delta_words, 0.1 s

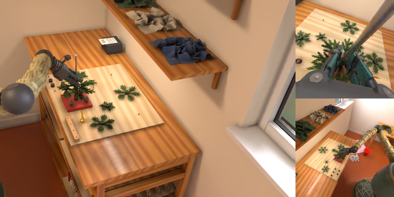R -252 1099 1536, 63 71 32, 45 0 -90, 22. Camera 2084, 7 61 79, 99 -12 0

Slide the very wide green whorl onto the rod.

R right 0 open 16
